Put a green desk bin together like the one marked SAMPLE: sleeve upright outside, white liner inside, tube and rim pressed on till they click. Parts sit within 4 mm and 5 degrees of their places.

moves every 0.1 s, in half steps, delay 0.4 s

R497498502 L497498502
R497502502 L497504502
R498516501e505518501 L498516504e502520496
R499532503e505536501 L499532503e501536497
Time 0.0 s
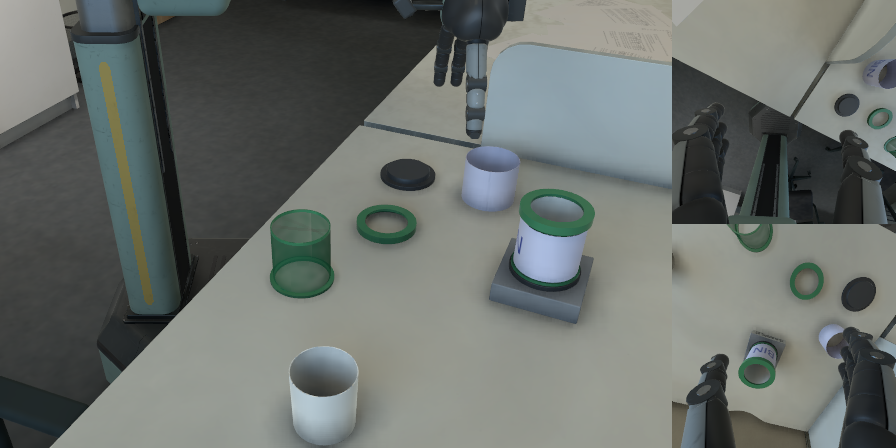C534 R541594457500600500500500600126t500425645i523574647m500574647r477574647e466508459 L544576574500600500500500400126t500576645i523426647m500426647r477426647e503495639

R499544503e505544501 L498546501e502546496
R498546501e504544500 L498548501e505546497
R497544502e504544500 L497546502e503546498
R497538502e504540502 L497538502e501542497
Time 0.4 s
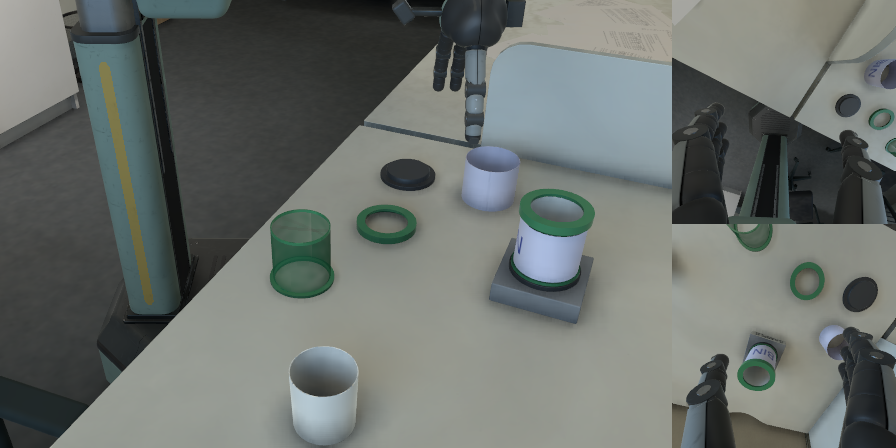C534 R540599457500600500500500600126t500425645i523574647m500574647r477574647e467512459 L544581574500600500500500400126t500576645i523426647m500426647r477426647e504499639

R497536502e504540502 L498536504e501542497
R497534502e504540502 L498534504e500540496
R498524501e503536505 L498526501e496536493
L498510501
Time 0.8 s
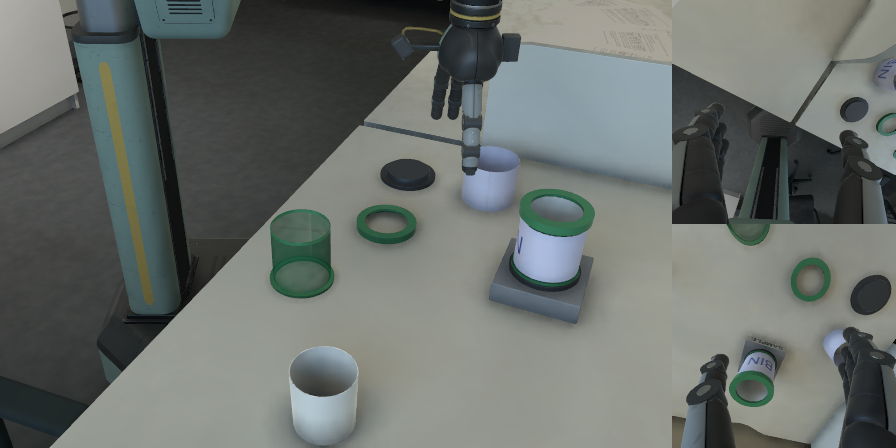C534 R541609457500600500500500600126t500425645i523574647m500574647r477574647e467521459 L544591574500600500500500400126t500576645i523426647m500426647r477426647e504509639

hold
R498496504
hold
hold
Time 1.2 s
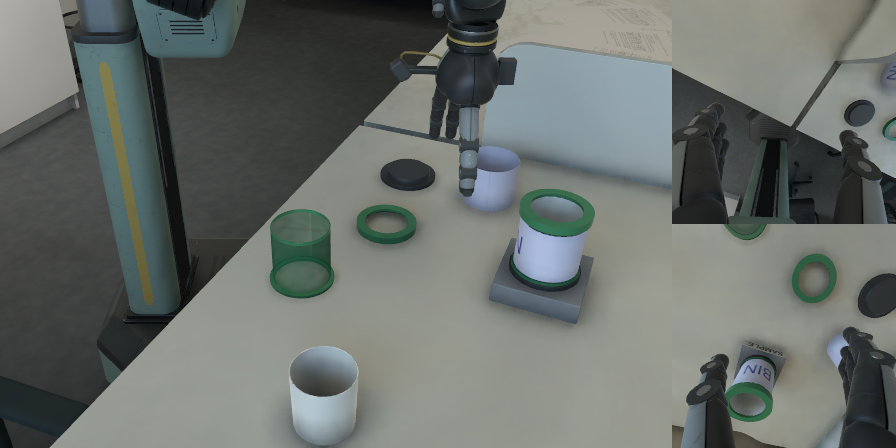C534 R541614457500600500500500600126t500425645i523574647m500574647r477574647e466528460 L544596574500600500500500400126t500576645i523426647m500426647r477426647e503516639

R486504480500510500500t500502500i500498500m500498500r500498500e492494502
R473506458500520500500t500505500i500495500m500495500r500495500e481486504
R462506441500526500500e475492496
R457508428499530498500t500504500i500496500m500496500r500496500e472506484
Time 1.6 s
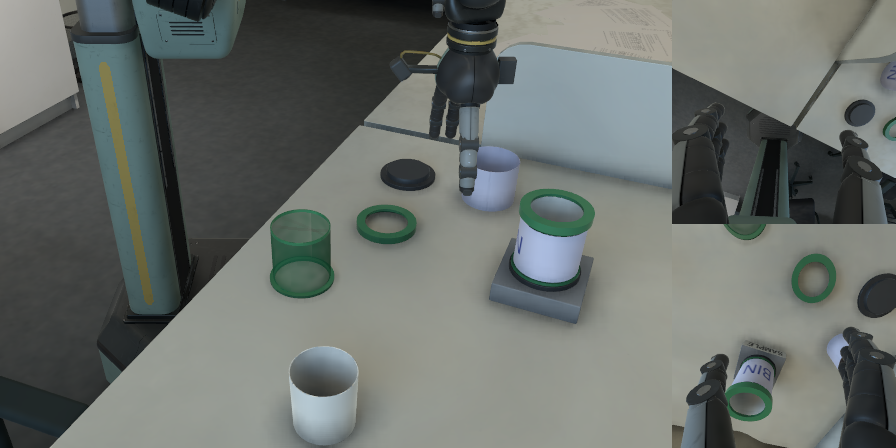C534 R541614457500600500500500600126t500425645i523574647m500574647r477574647e466528460 L544596574500600500500500400126t500576645i523426647m500426647r477426647e503515639

R458512425499532498500t500503500i500496500m500496500r500496500e475508485
R456512422500534500500t500503500i500496500m500496500r500496500e480506491
R453510421498536501500t500503500e482510490
R454510423498534501500i500501500m500501500r500501500
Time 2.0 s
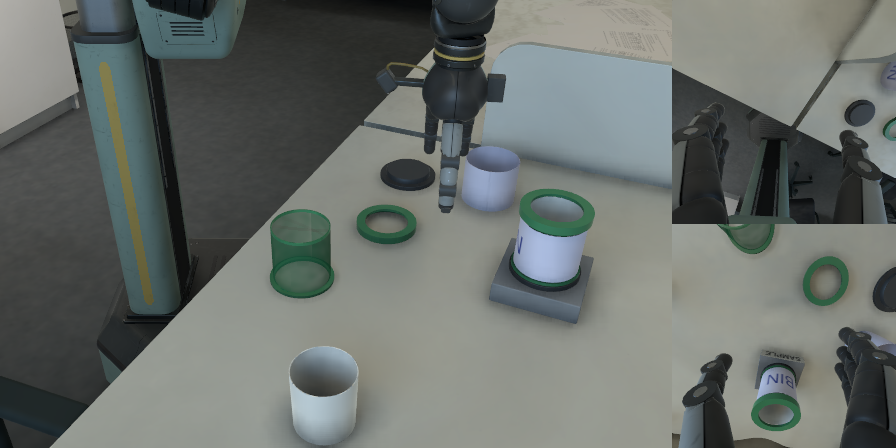C534 R533616445501600500519500598121t500430645i523568647m500568647r477568647e460526458 L544596574500600500500500400126t500576645i523426647m500426647r477426647e503515639

R454512423498534501500t500507502i500497501m500497501r500497501
R454512423500534500500t500499500i500500499m500500499r500500499
R454510423500534500500t500501500i500499500m500499500r500499500
R455510424498534501500t500512501i500495501m500495501r500495501
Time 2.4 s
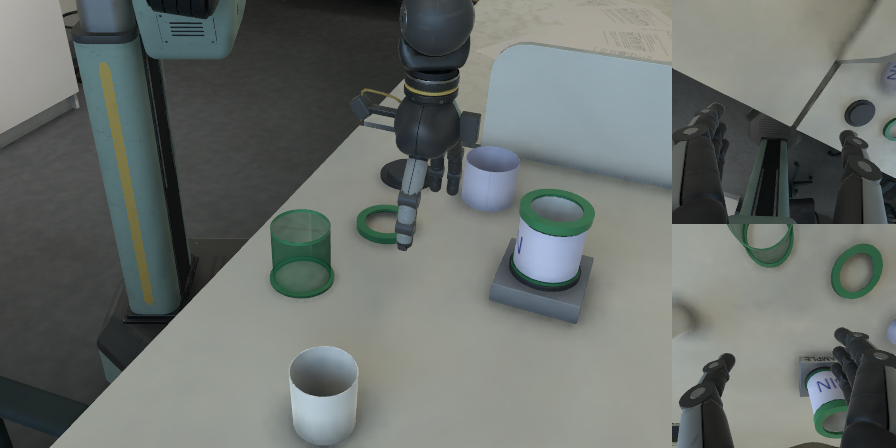C534 R523619427501600500543499590114t500433646i523565647m500565647r477565647e455529455 L544596574500600500500500400126t500576645i523426647m500426647r477426647e503515639

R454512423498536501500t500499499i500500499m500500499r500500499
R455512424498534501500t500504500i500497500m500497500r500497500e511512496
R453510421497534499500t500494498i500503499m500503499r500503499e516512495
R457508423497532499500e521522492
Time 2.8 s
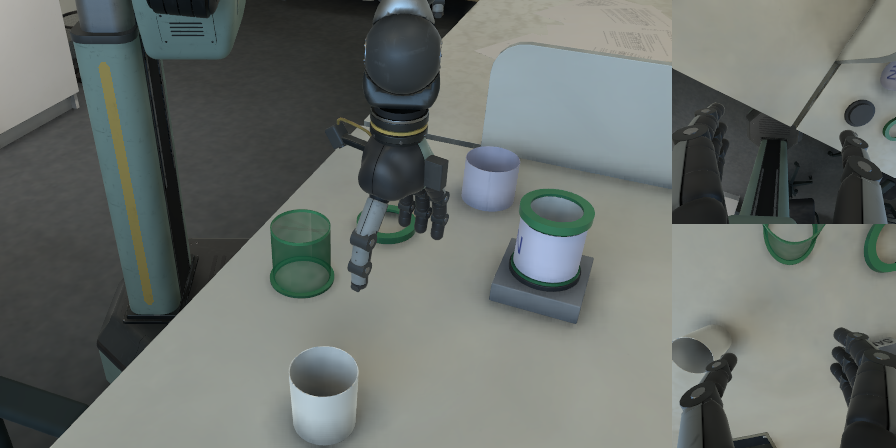C534 R513622410501600501565499576109t500436646i523563647m500563647r477563647e452534452 L544596574500600500500500400126t500576645i523426647m500426647r477426647e503515639

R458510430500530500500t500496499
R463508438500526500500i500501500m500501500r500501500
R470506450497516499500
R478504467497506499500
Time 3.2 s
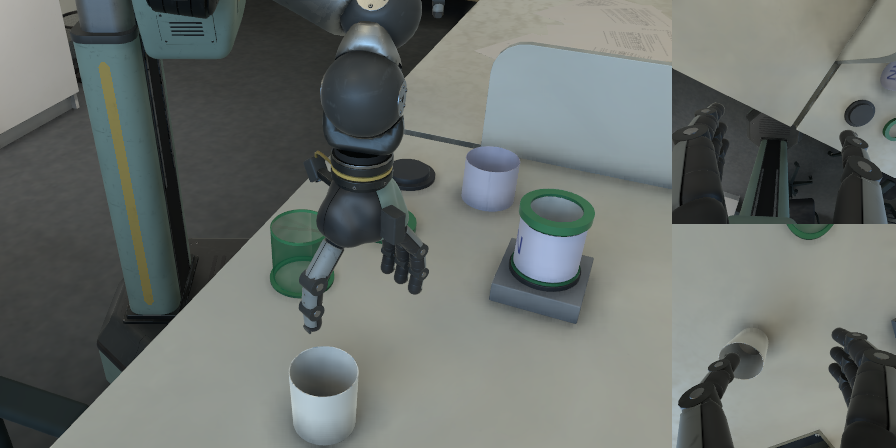C534 R503625393501600500583499556109t500436645i523563647m500563647r477563647e454537450 L544596574500600500500500400126t500576645i523426647m500426647r477426647e503515639

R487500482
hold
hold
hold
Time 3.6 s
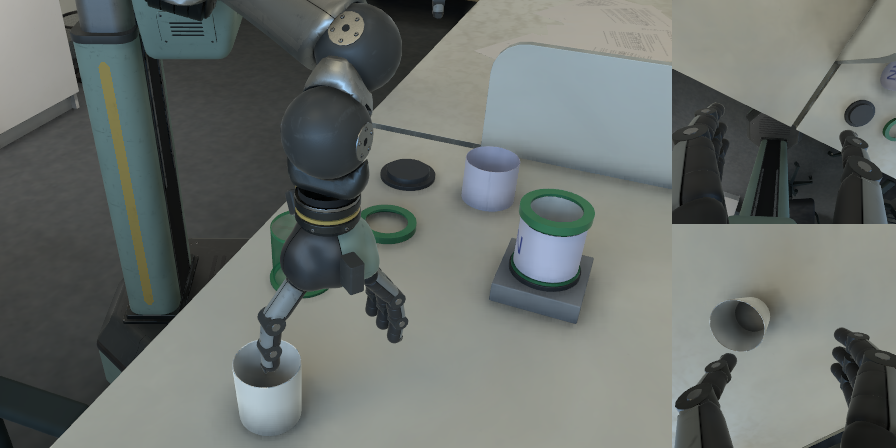C534 R497627381501600500589499545112t500434645i523564647m500564647r477564647e458543449 L544596574500600500500500400126t500576645i523426647m500426647r477426647e503515639

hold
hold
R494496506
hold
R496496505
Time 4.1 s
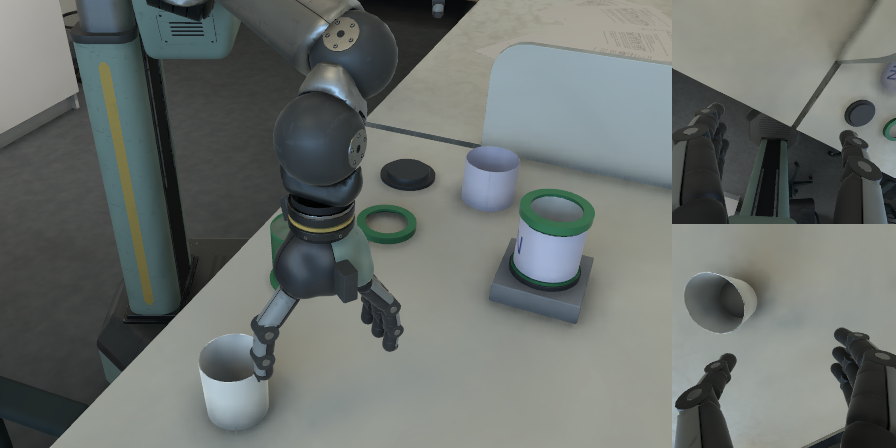C534 R496627381501600500589499545112t500434645i523564647m500564647r477564647e459543449 L544596574500600500500500400126t500576645i523426647m500426647r477426647e503515639

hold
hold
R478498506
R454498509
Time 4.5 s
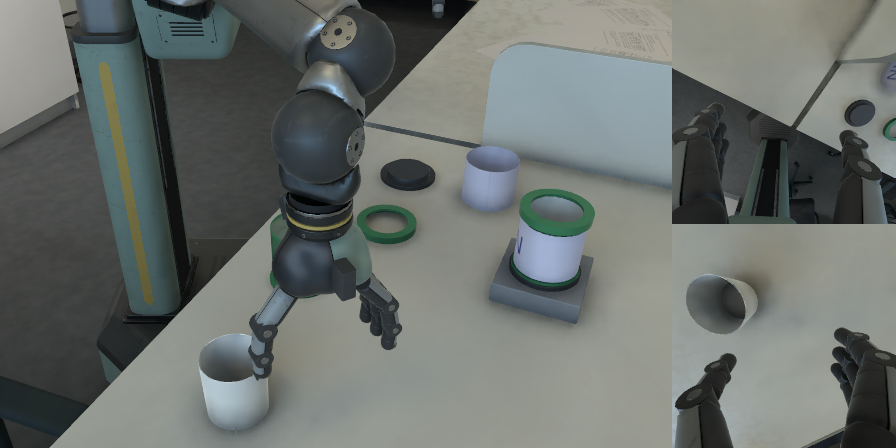C534 R496627381501600500589499545112t500434645i523564647m500564647r477564647e458543449 L544596574500600500500500400126t500576645i523426647m500426647r477426647e503515639

R435496513500500500500
R427498514
R429500514
R438498514
R449498512501500502500
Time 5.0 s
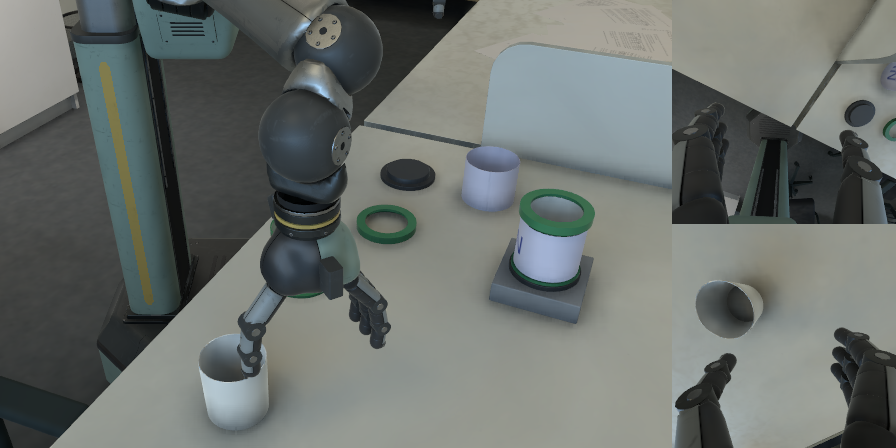C534 R490627382501600500589499545112t500434645i523564647m500564647r477564647e448541448 L544596574500600500500500400126t500576645i523426647m500426647r477426647e503515639

R461498509
R477498504
hold
R497498502
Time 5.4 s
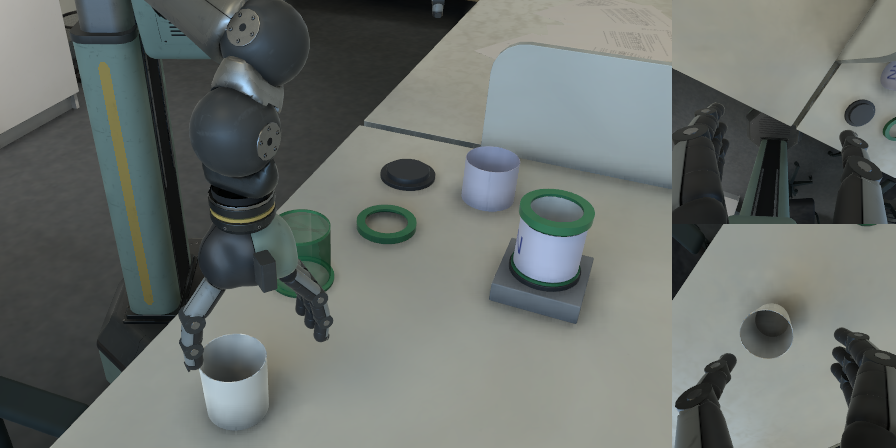C534 R476627385501600500589499545112t500434645i523564647m500564647r477564647e435540448 L544596574500600500500500400126t500576645i523426647m500426647r477426647e503515639

hold
R498500504t500503500i500499500m500499500r500499500
R499514503t500506500i500495500m500495500r500495500
R499530503t500509500i500492500m500492500r500492500
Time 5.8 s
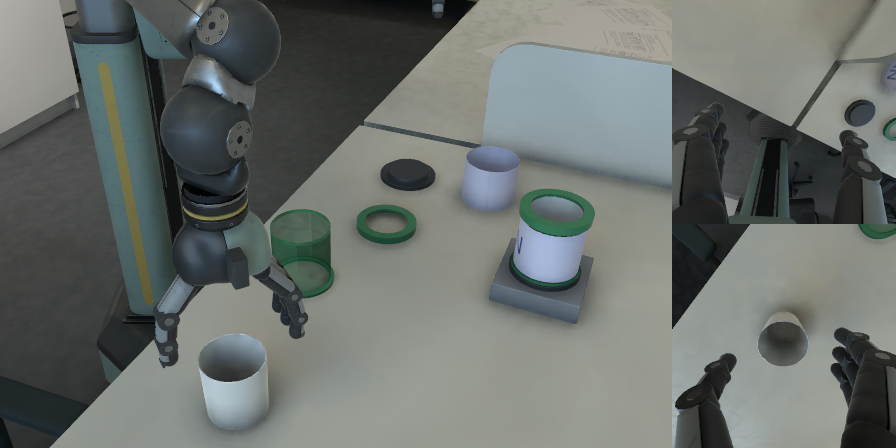C534 R472627385500600500589500545112t500434645i523564647m500564647r477564647e433539449 L544596574500600500500500400126t500576645i523426647m500426647r477426647e503515639

R498540501t500511500i500489500m500489500r500489500
R498538501i500489500m500489500r500489500
R498528501t500506500i500488500m500488500r500488500
R500520504t500505500i500488500m500488500r500488500
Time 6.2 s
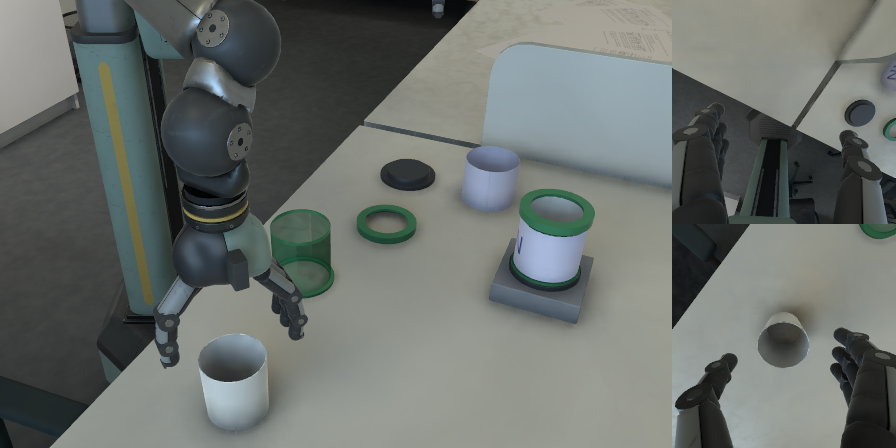C534 R472630385500600500589500545106t500438645i523562647m500561647r477561647e433541448 L544596574500600500500500400126t500576645i523426647m500426647r477426647e503515639

Rt500506500i500489500m500489500r500489500
R497500502t500507500i500495500m500495500r500495500
Rt500509500i500496500m500496500r500496500
Rt500509500
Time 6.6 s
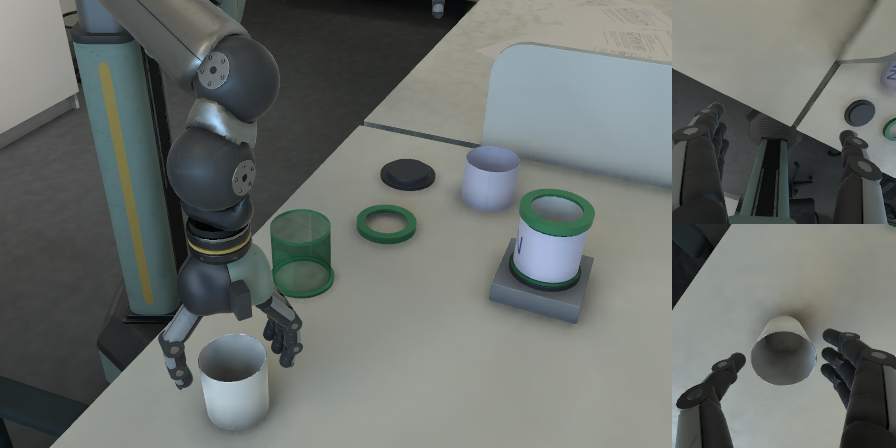C534 R472638385500600500589500545084t500446645i523548647m500548647r477548647e432545446 L544596574500600500500500400126t500576645i523426647m500426647r477426647e503515639

Rt500500499i500497500m500497500r500497500
R499498503t500502500i500496500m500495500r500496500
Rt500504500i500495500m500493500r500495500
Rt500506500m500495499
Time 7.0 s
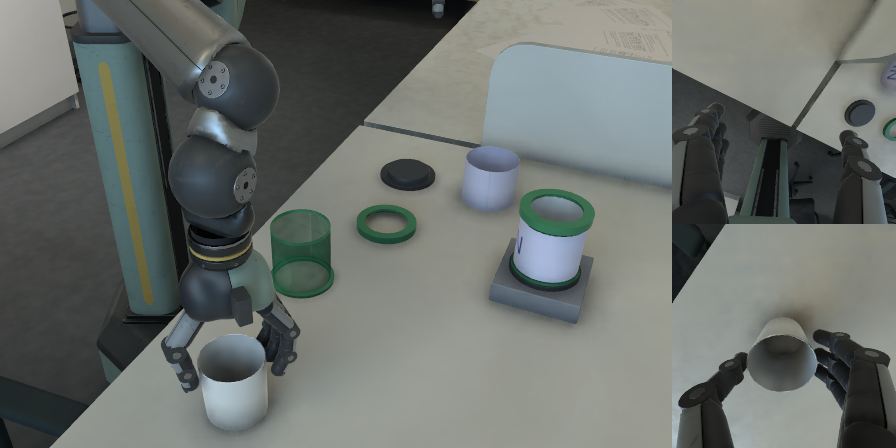C534 R472638385500600500589500545070t500453645i523541647m500541647r477541647e432545446 L544596574500600500500500400126t500576645i523426647m500426647r477426647e503515639

R498492501t500509499i500494499m500492499r500494499
R499472505i500495499r500495499
R503448512t500509499i500495499m500490499r500495499
R513438537t500506500i500497500m500491500r500497500
R526442564t500504500i500499500m500492500r500498500e490448527
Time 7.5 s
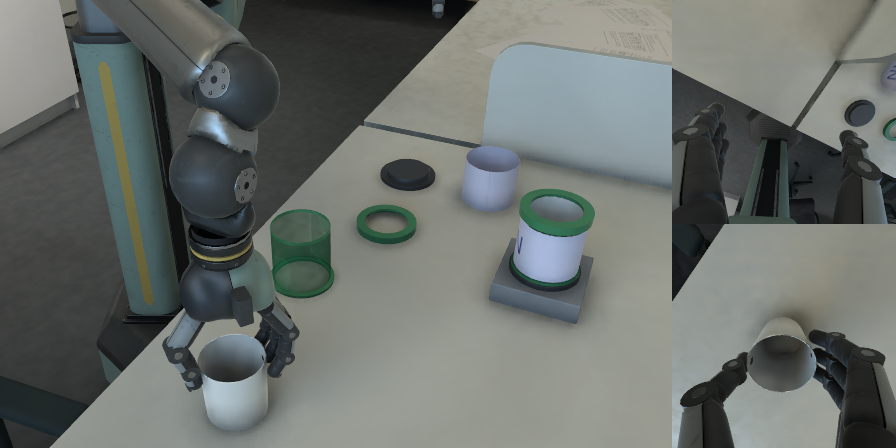C534 R472638385500600500589500545067t500455645i523535647m500539647r477535647e432545446 L544596574500600500500500400126t500576645i523426647m500426647r477426647e503515639

R534448580t500503500m500494499r500499500e489446528
R536450583t500502500i500501500m500494499r500500501e487458524
R538452582t500502500m500495499e493458527
R537456585t500502500m500495500e498460527
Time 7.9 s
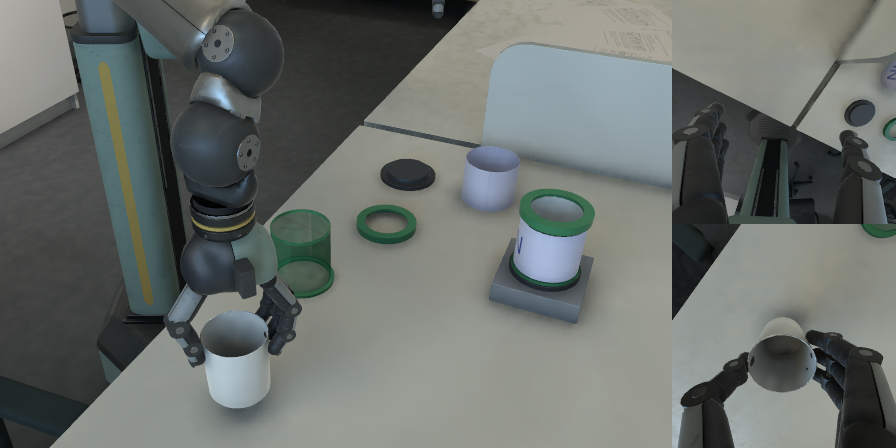C534 R475628390500600500589500545065t500456645i523533646m500538647r477533646e430536450 L544596574500600500500500400126t500576645i523426647m500426647r477426647e503515639

R536460588t500502500m500496500r500500499
R539466589r500500499
R541478592t500503500
R540488595t500505500i500499500m500494499r500499500e514478515
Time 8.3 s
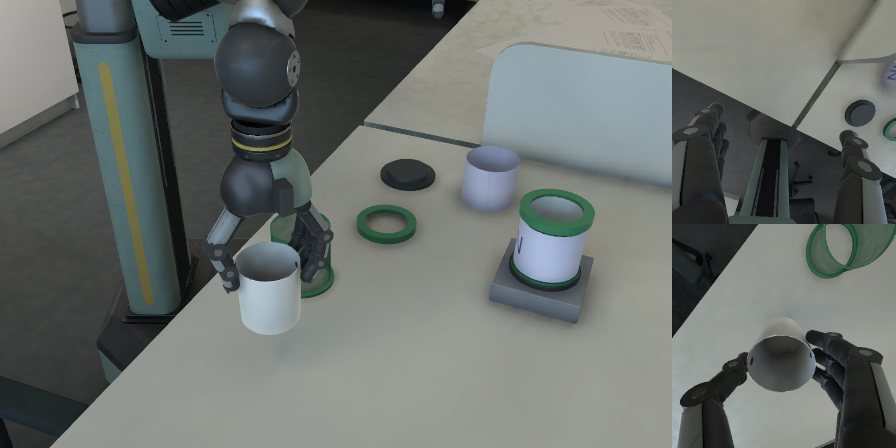C534 R484618408500600499589500545066t500455645i523533646m500538647r477534647e427526457 L544596574500600500500500400126t500576645i523426647m500426647r477426647e503515639

R541494596t500506500i500498500m500493499r500498500e521478515
R540498595t500507500e523494503
R541500592t500506500
R542502594t500505500i500499500m500494500r500499500
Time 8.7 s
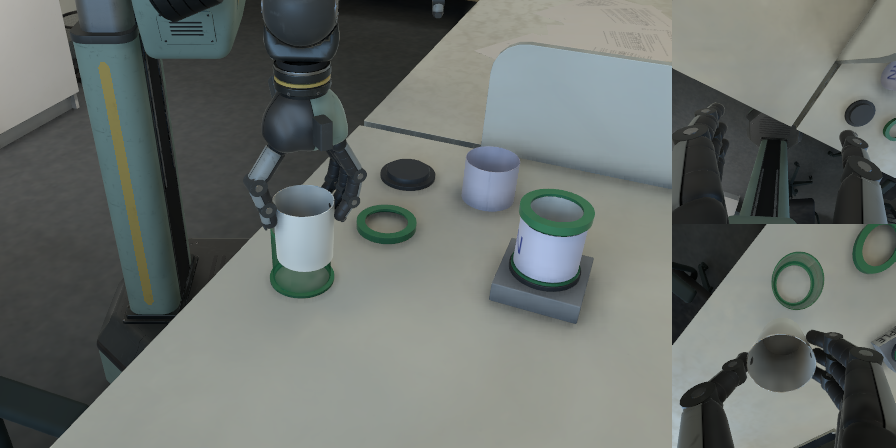C534 R493612428500600499589500545067t500454645i523533646m500539647r477534646e427522460 L544596574500600500500500400126t500576645i523426647m500426647r477426647e503515639

R541506596t500504500m500495500
R541512596t500503500i500501500r500500501
R540520590500500500500t500502500r500501500
R540528590
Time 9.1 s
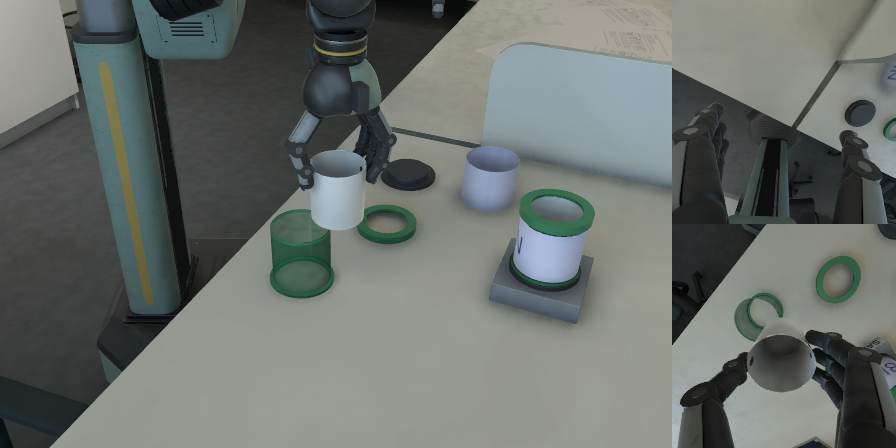C534 R503612448500600499589500545066t500455645i523533646m500538647r477533646e432521460 L544596574500600500500500400126t500576645i523426647m500426647r477426647e503515638

R539530589r500500499e569500506
R540532590t500504500i500499500r500499500e574504507
R539532589t500506500i500498500m500494499r500498500e576506511
R538532587t500507500m500493499r500497500
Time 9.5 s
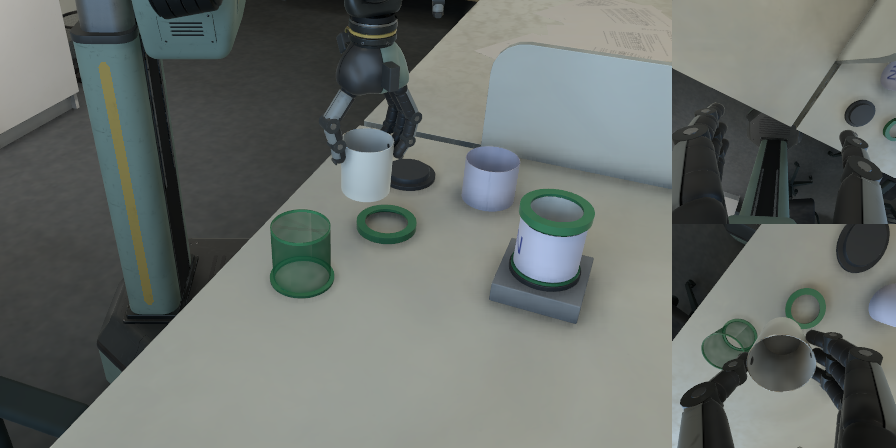C534 R513616468500600499589501545066t500455645i523533646m500538647r477534647e444523458 L544596574500600500500500400126t500576645i523426647m500426647r477426647e503515639

R534528580r500498500
R530524570t500505500m500494499r500499500
R523518554t500504500i500499500m500495499
R516512539t500503500i500501500r500500499
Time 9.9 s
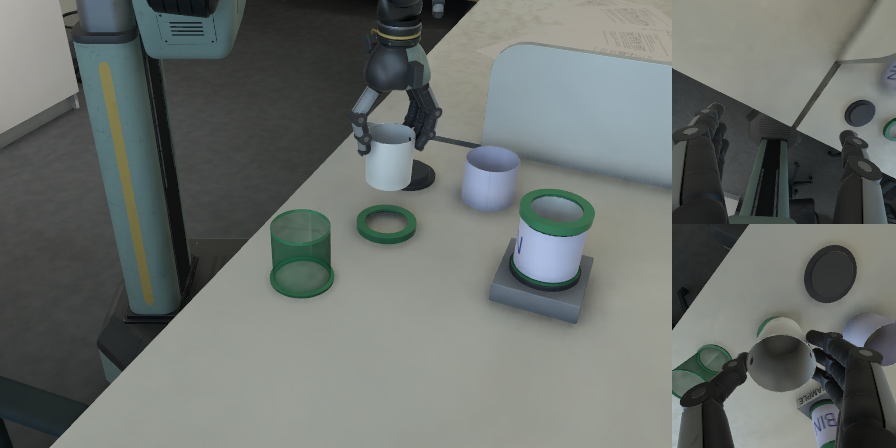C534 R523624487499600499589501545066t500455645i523533646m500538647r477533647e461522462 L544596574500600500500500400126t500576645i523426647m500426647r477426647e503515638

R508506521t500502500r500501500
hold
Rt500504500i500499500r500499500
Rt500506500i500498500m500494500r500498500
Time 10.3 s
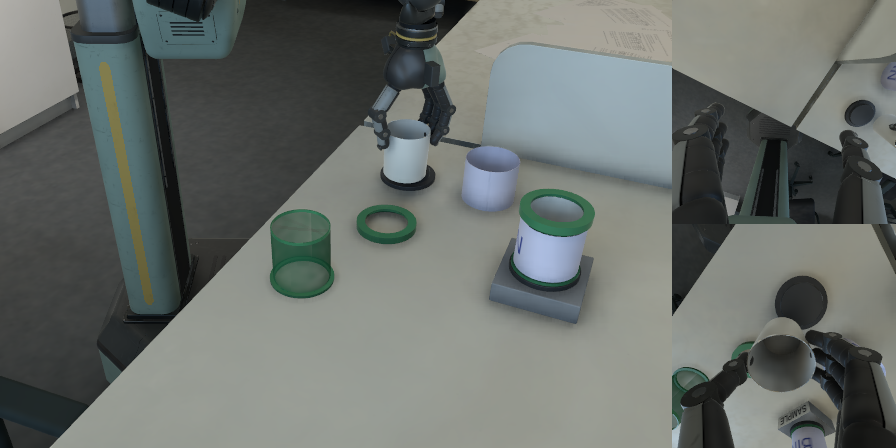C534 R529629501499600500589501545066t500455645i523533646m500538647r477533647e472521467 L544596574500600500500500400126t500576645i523426647m500426647r477426647e503515638

Rt500507500m500493500r500497500
hold
Rt500505500m500494499r500499500
R500496500t500504500i500499500
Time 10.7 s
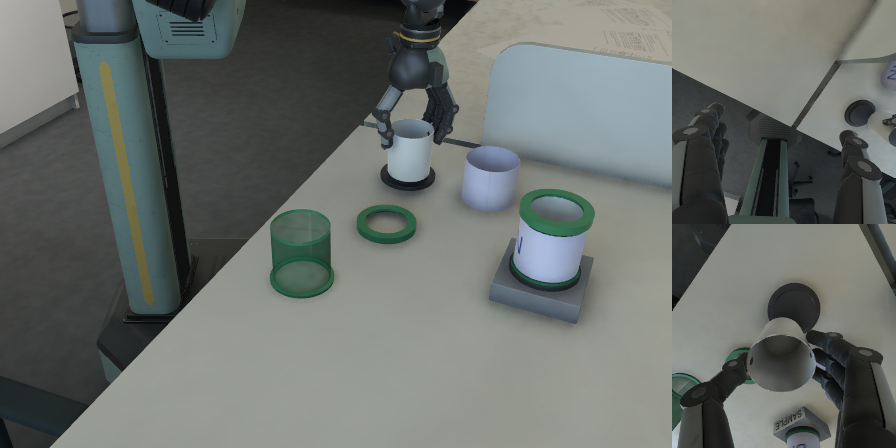C534 R530630502500600500589500545066t500454645i523533646m500538647r477534646e473521467 L544596574500600500500500400126t500576645i523426647m500426647r477426647e503515638

Rt500503500i500501500m500495499
Rt500502500r500501500
hold
Rt500503500
R499498510t500506500i500499500m500494500r500498500
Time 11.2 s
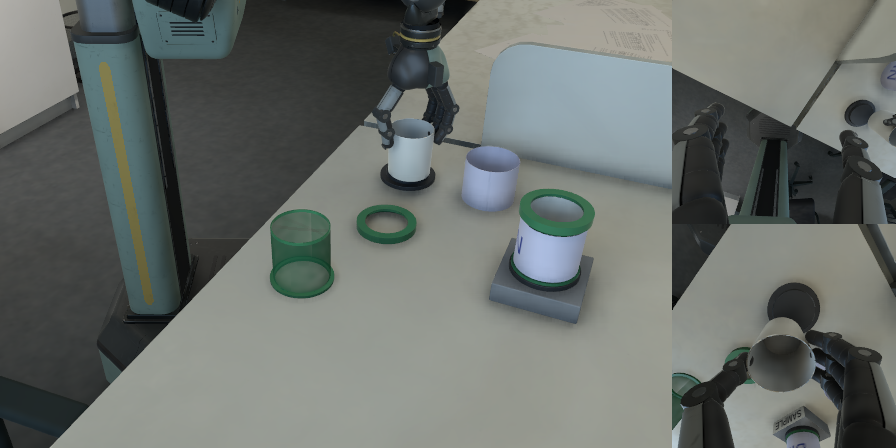C534 R530629502500600500589500545066t500454645i523533646m500538647r477533647e473521467 L544596574500600500500500400126t500576645i523426647m500426647r477426647e503515638

R499500526t500507500i500498500e519512500
R499502538e527516502
R499504545t500506500m500493499e530512508
R499504540t500505500i500499500m500494499e530512508
R499508529t500503500r500499500e525516504
R498510515i500501500e517514501
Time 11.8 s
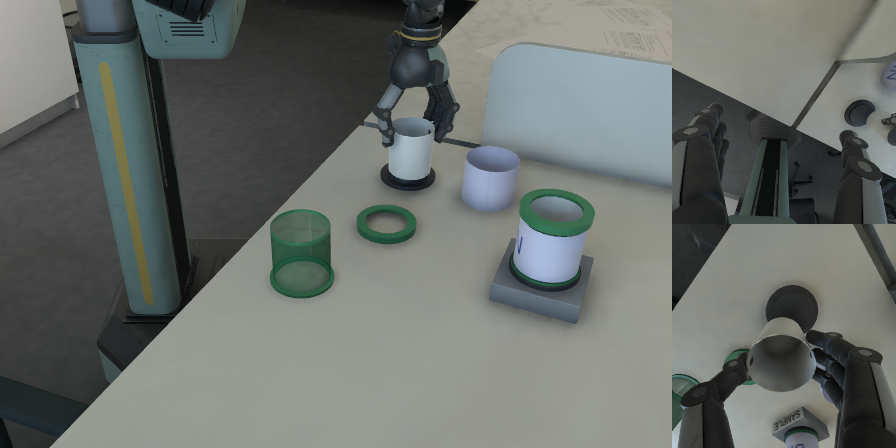C534 R531630505500600500589500545066t500455645i523533646m500538647r477533647e476523468 L544596574500600500500500400126t500576645i523426647m500426647r477426647e503515638

R499510505t500502500m500495500r500500499e512510500
R499508503
R498508501t500504500i500499500
R497508502t500507500i500498500m500494499r500498500
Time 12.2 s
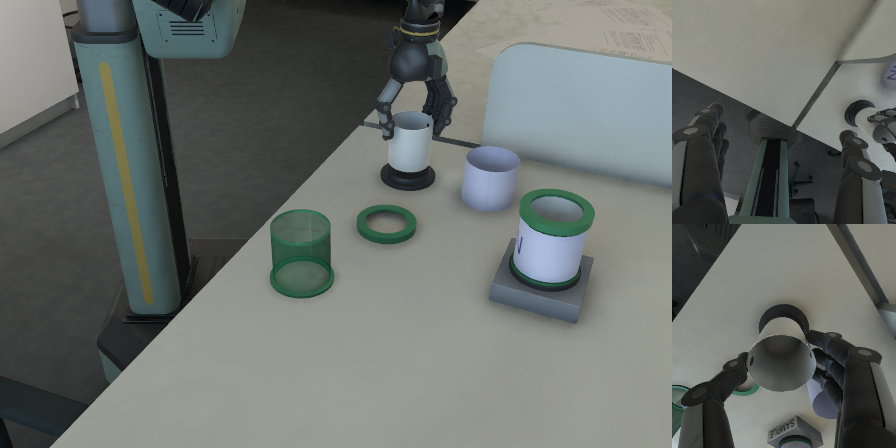C534 R531632512500600500589500545066t500455645i523533646m500538647r477533647e480525468 L544596574500600500500500400126t500576645i523426647m500426647r477426647e503515638

R497506502t500508499i500497499m500492499r500497500
hold
R498500501t500507500i500498500m500493499r500498500
Rt500505500i500500501m500494499r500499500
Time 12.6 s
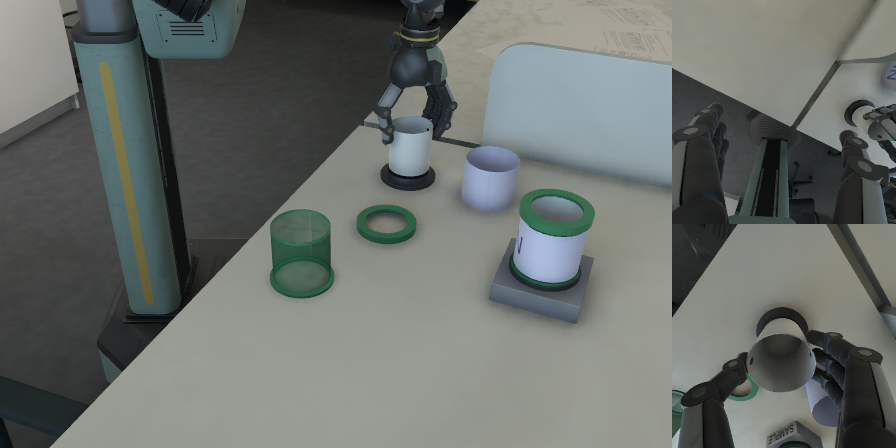C534 R531634513500600500589500545066t500454645i523533646m500538647r477533646e482527468 L544596574500600500500500400126t500576645i523426647m500426647r477426647e503515639

Rt500503500
Rt500503500i500501500m500495500r500500501
Rt500501500m500498500r500500501
R498496501t500501500i500500499m500500501r500499500
Rt500499500m500501500r500500499
Ri500501500r500501499
Rt500499500m500501499
Rt500499500i500502500m500501500r500502500
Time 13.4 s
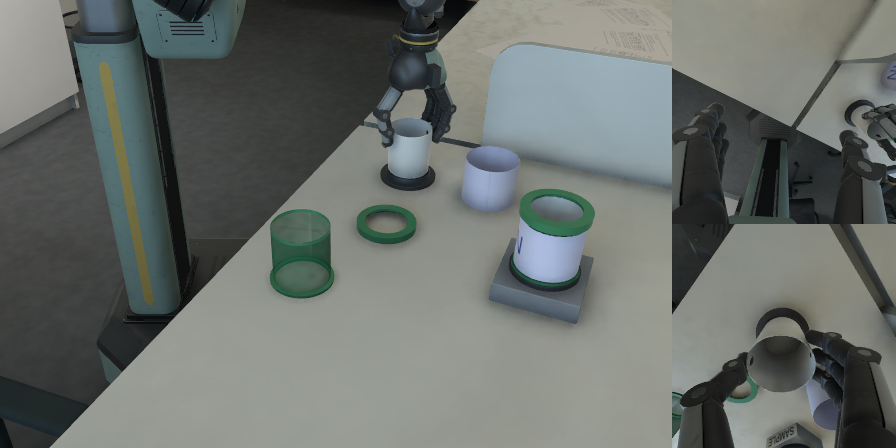C534 R531634513500600500589500545067t500454645i523533647m500538647r477533647e482527468 L544596574500600500500500400126t500576645i523426647m500426647r477426647e503515638

R498492504t500495500i500505500m500505500r500505500
R498482504t500491500i500512500m500509500r500512500
R498470501t500489500i500517500m500511500r500517500
R498460501t500489500i500517500m500511500r500516500
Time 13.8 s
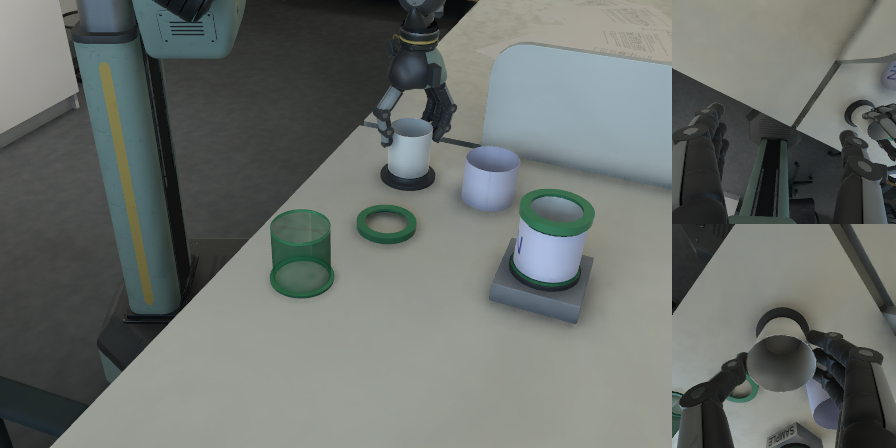C534 R531634512500600500589500545070t500453645i523534646m500540647r477534646e482527468 L544596574500600500500500400126t500576645i523426647m500426647r477426647e503515638

R498452501t500494500r500511500
R498452501
R499464503t500501500
R499482503t500502500
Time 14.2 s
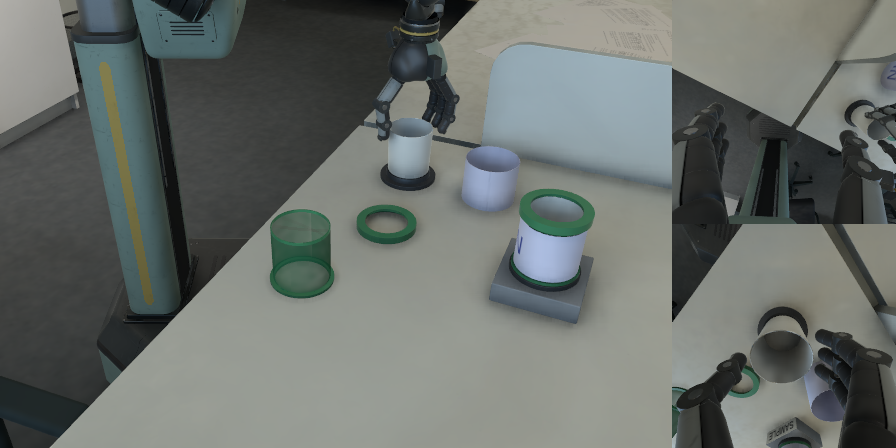C534 R531629513500600500589500545090t500443645i523549647m500551647r477549646e479524468 L544596574500600500500500400126t500576645i523426647m500426647r477426647e503515639

hold
R498498501
hold
hold
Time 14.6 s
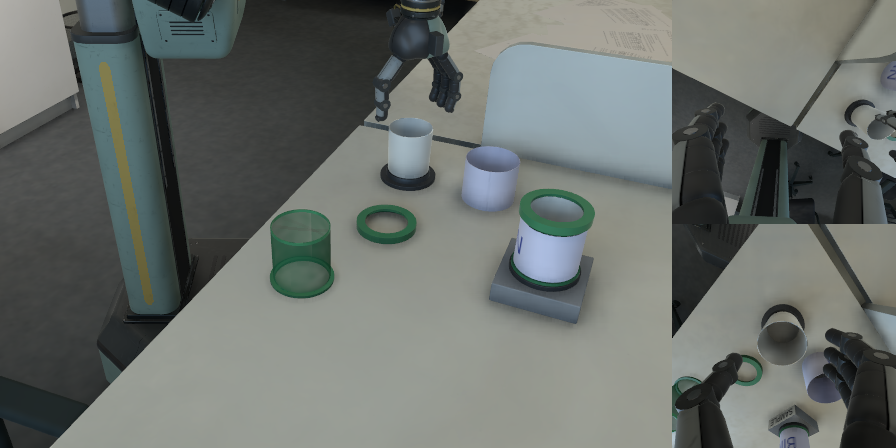C534 R531622513500600500589500545094t500442645i523555646m500554647r477555646e476522469 L544596574500600500500500400126t500576645i523426647m500426647r477426647e503515638

R482500478t500499500i500502500m500502500r500502500
R469500451t500495500i500505500m500506500r500505500
R455500429t500492500i500509500m500509500r500509500
R448500417t500489500i500511500m500511500r500511500
R443502413t500491500i500509500m500509500r500509500e420526455
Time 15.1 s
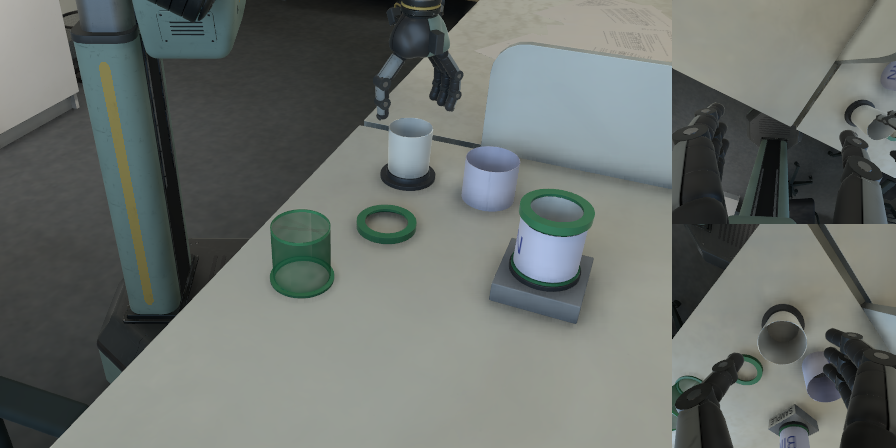C534 R530622511500600500589500545094t500443645i523555646m500555647r477555646e474522467 L544596574500600500500500400126t500576645i523426647m500426647r477426647e503515638

R442502411e413504475
R441500409e411488490
R441500409e414492496
R440502408e418484507
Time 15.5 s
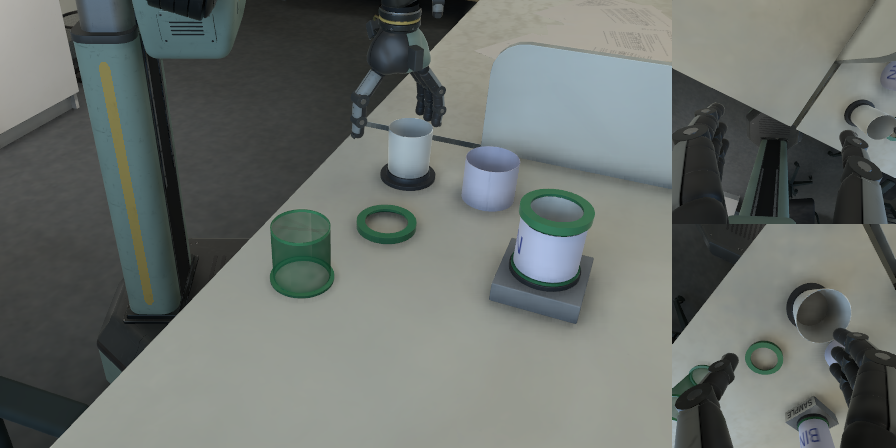C534 R519622493500600501589499545115t500433645i523566647m500566647r477566647e458529456 L544596574500600500500500400126t500576645i523426647m500426647r477426647e503515638

R442502407e424482513
R443500408e434490514
R441500409e440494513
R446500418e452496510
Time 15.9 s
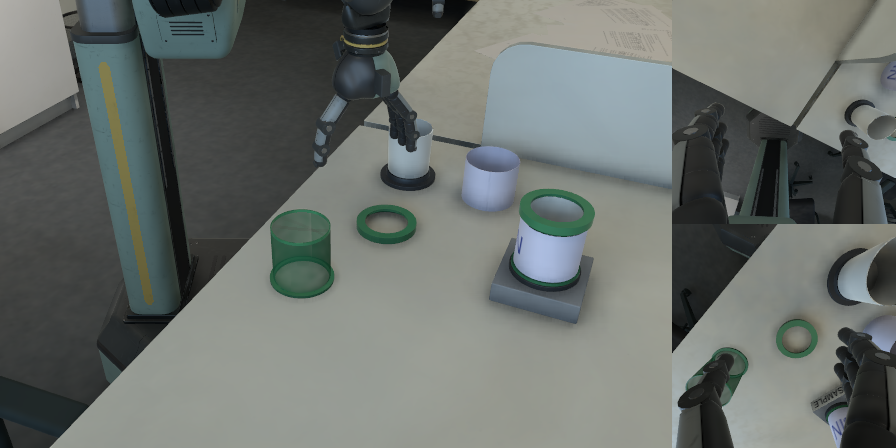C534 R506623473500600501589499546120t500431645i523568646m500568647r477568646e437527455 L544596574500600500500500400126t500576645i523426647m500426647r477426647e503515639

R452500424e461504505
R463500443
R473500458
R483498480
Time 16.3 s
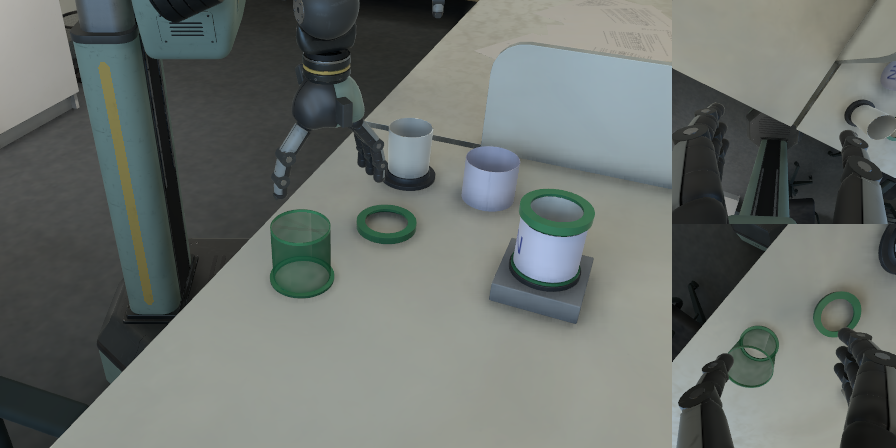C534 R494624454501600500589499545120t500431645i523568646m500568647r477568647e423526458 L544596574500600500500500400126t500576645i523426647m500426647r477426647e503515639

R493498497
R498498501
hold
R498500501t500502500i500498500m500499500r500498500
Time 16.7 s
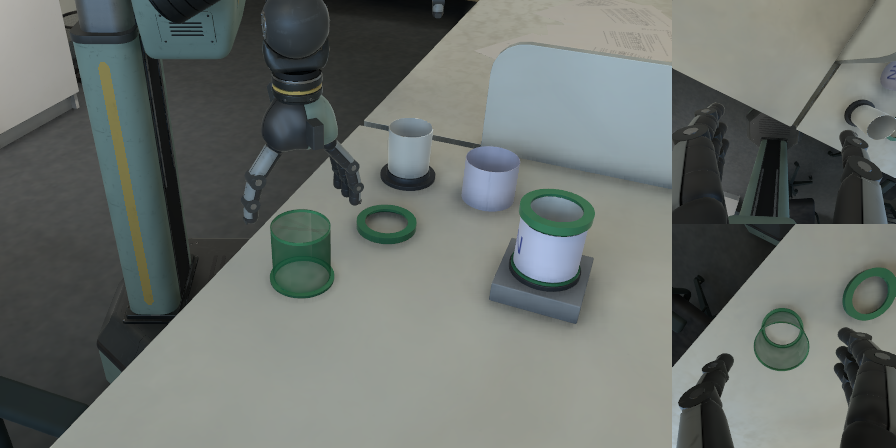C534 R488624444500600500589500545120t500431645i523568646m500568647r477568647e418526459 L544596574500600500500500400126t500576645i523426647m500426647r477426647e503515639

R498516501t500505500i500494500m500496500r500494500
R500534500t500508500i500491500m500492500r500491500
R502542499t500510500i500490500m500490500r500490500
R502540499t500509500i500489500m500490500r500490500
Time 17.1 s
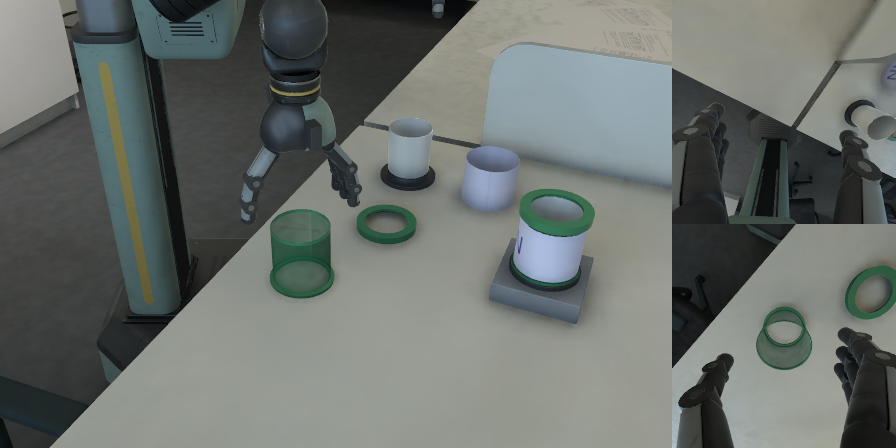C534 R488625444500600500589500545120t500431645i523568647m500568647r477568647e418526459 L544596574500600500500500400126t500576645i523426647m500426647r477426647e503515639

R500532500i500489500m500490499r500489500
R498522501t500506499i500488500m500489499r500488500
R499510503t500506499i500489500m500489500r500488500
R498502501t500507499i500495500m500489500r500495500
